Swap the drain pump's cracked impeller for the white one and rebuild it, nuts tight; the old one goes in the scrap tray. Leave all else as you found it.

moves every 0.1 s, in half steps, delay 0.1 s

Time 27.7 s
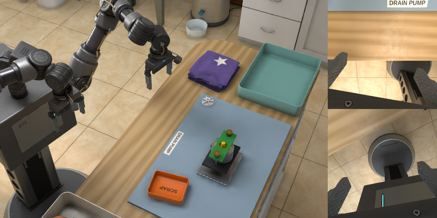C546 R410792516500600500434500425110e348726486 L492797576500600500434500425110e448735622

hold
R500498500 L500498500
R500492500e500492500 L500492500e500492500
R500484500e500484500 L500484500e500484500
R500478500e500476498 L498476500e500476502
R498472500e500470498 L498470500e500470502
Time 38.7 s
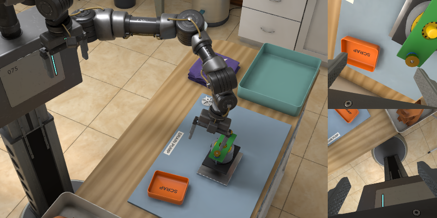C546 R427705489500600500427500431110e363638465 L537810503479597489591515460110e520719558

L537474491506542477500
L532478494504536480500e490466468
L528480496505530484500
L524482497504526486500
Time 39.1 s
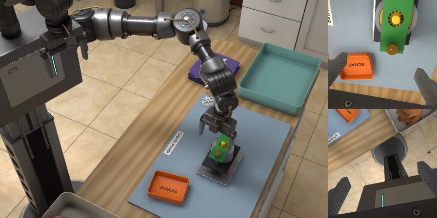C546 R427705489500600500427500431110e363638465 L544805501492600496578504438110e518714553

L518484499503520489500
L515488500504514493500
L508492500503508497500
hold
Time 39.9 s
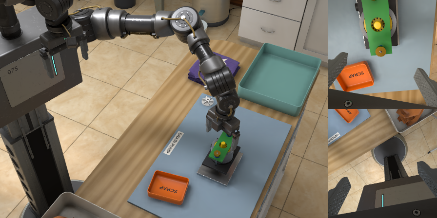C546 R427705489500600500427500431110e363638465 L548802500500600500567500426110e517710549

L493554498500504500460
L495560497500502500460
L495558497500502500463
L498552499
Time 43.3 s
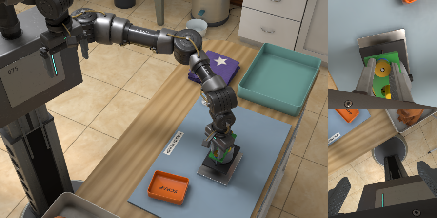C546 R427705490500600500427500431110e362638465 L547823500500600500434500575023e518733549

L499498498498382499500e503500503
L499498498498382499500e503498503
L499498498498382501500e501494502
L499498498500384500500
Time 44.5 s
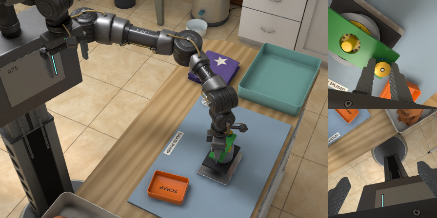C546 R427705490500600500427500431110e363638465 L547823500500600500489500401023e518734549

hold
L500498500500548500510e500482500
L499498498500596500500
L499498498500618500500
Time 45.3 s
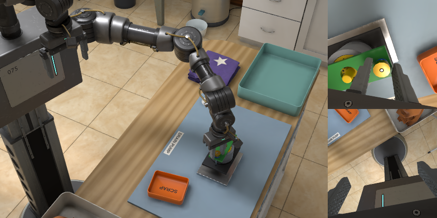C546 R427705489500600500427500431110e363638465 L547823500500600500408500462033e518730548

L500498500502618499500
L498500501501620497500
L500500500499620498500e499494503
L500500500500620500500
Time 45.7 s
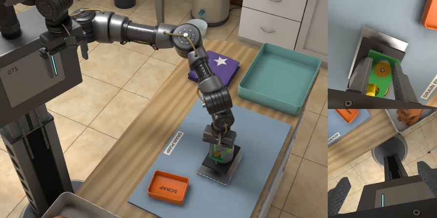C546 R427705489500600500427500431110e363638465 L547823500501600500411501545033e517725547

L501500502500620500500e501500502
L500498500500620500500e501504502
Re500500500 L500500500502620499500
L500500500502620499500e501502498
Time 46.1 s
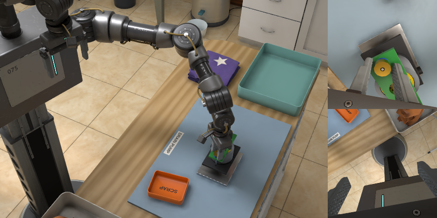C546 R427705490500600500427500431110e363638465 L547823500500600499476501597033e518725547

L498500499500620500500
L498498501500620500500e501502504
L500500500500620500500e502506501
L501500502500618500500
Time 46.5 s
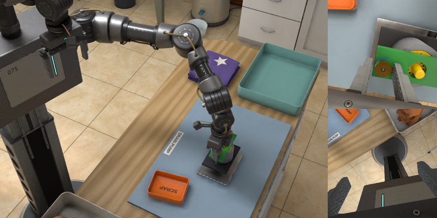C546 R427705489500600500427500431110e363638465 L547823500500600500558500582033e517724547

L500500500500620500500e500500500
L499498498500620500500e502504501
L500500500502620499500
L500500500502620499500e501498498
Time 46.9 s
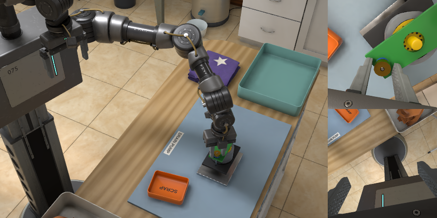C546 R427705489500600500427500431110e363638465 L547823500500600500599500510033e517725547

Re500498500 L498498501500620500500e501502504
L498498501500620500500
L502498499500602500485
L500502500500524500500
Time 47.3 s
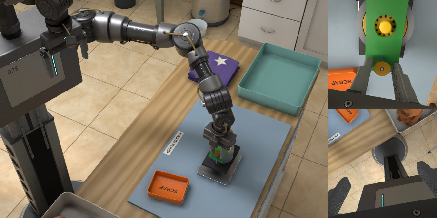C546 R427705490500600500427500431110e362638465 L547823500500600500573500432033e517724547

L499498498500434500500
L499498498498386501500
L499498498498376501500
L499498498500374500500
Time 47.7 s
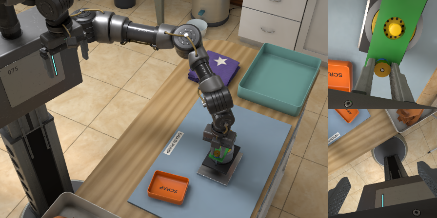C546 R427705490500600500427500431110e363638465 L547823500500600500598500480025e518727548

L499498498500374500490
L499498498499374498500
L499498498499376498500
L499498498498376499500e504510505
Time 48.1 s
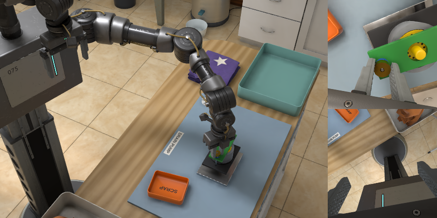C546 R427705489500600500427500431110e363638465 L547823500500600500583500556025e518731549

L499498498498376499500e503500503
L499498498500376500500e498496499
L499498498500374500500e499502498
L500498500498374501500e501498504
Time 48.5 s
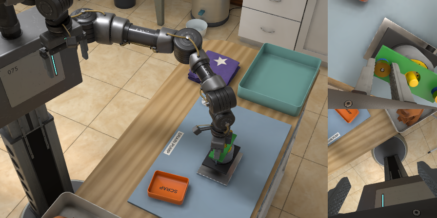C546 R427705490500600500427500431110e363638465 L547823500500600500510500600025e518732549

L500498500498374501500e502496501
L500498500500376500500
L500498500499376498500e501502502
L500498500499376498500e501498502
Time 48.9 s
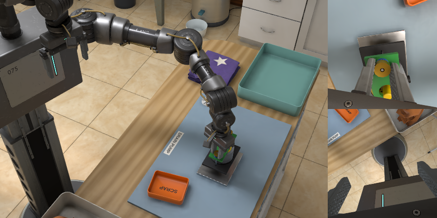C546 R427705489500600500427500431110e363638465 L547823500500600500428500569025e518732549

L500498500499376498500e501498502
L500498500497376499500e503496503
L500498500497376499500
L500498500500374500500e498498501
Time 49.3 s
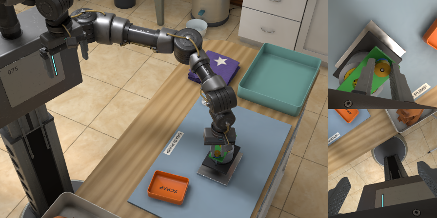C546 R427705489500600500427500431110e363638465 L547823500500600500401500488025e518732549

L500498500500376500500e499494498
L500498500500376500500
L500498500500376500500e499510503
L500498500500376500500
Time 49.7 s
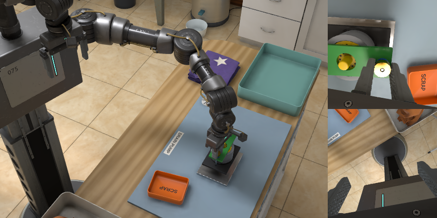C546 R427705489500600500427500431110e363638465 L547823500500600500447500415025e518732549

L498498501498384501500
L498498499499426498500
L498498499500470500500
hold
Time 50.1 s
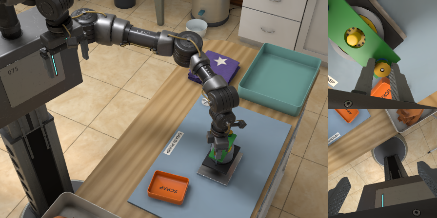C546 R428705489500600500427500431110e363638465 L547823500501600500511500401025e518736550

hold
hold
L499498498500550500510
L499498498500600500508e499478498
L499498498500622500500
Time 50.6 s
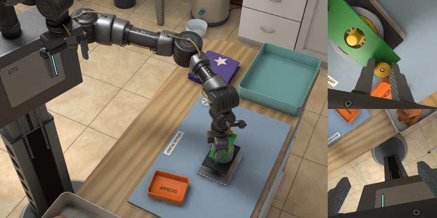C546 R427705490500600500427500431110e363638465 L547823500501600500489500401030e518734549

L498500501500624500500
L498500501500624500500
L501500502500624500500e501472496
L501500502502624499500
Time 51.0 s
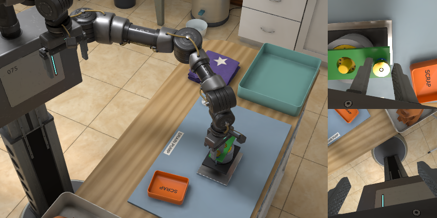C546 R427705489500600500427500431110e363638465 L547823500501600499422500437033e518731549

L501500502502624499500
L497498499500624500500
L499498498500624500500
L500500500502622499500e498490492
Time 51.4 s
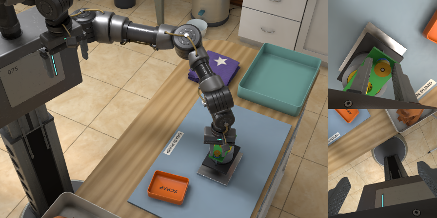C546 R427705489500600500427500431110e363638465 L547823500500600500402500521033e518726547

L500500500502622499500e501498496
L500500500500622500500e503504503
L500498500500626500500e503502503
L498500501500624500500
